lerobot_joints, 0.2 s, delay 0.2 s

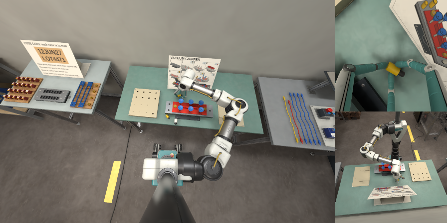R joints 93 38 -92 100 91 -79 133, 626 -103 18, 1 14 -99, 33 -93 -13, 20, tips 0 -15 198, 16 9 199, -14 8 199. Torso joints 296. Base. Camera 104 -6 955, 36 1 -93, 1 -100 0
{"j1.pos": 92.8, "j2.pos": 37.6, "j3.pos": -92.3, "j4.pos": 100.2, "j5.pos": 91.0, "j6.pos": -79.3, "j7.pos": 133.1, "grip.pos": 12, "thumb_x.pos": 0.0, "thumb_y.pos": -15.4, "thumb_z.pos": 197.8, "index_x.pos": 15.9, "index_y.pos": 8.9, "index_z.pos": 199.0, "middle_x.pos": -13.6, "middle_y.pos": 8.1, "middle_z.pos": 198.8, "t1.pos": 296.1, "forward.pos": 0.0, "left.pos": 0.0, "turn_left.pos": 0.0}

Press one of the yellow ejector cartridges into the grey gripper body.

{"j1.pos": 92.8, "j2.pos": 37.6, "j3.pos": -92.3, "j4.pos": 100.2, "j5.pos": 90.9, "j6.pos": -79.3, "j7.pos": 133.0, "grip.pos": 12, "thumb_x.pos": 0.0, "thumb_y.pos": -16.4, "thumb_z.pos": 197.8, "index_x.pos": 17.0, "index_y.pos": 9.0, "index_z.pos": 199.0, "middle_x.pos": -14.7, "middle_y.pos": 9.1, "middle_z.pos": 198.9, "t1.pos": 296.1, "forward.pos": 0.0, "left.pos": 0.0, "turn_left.pos": 0.0}
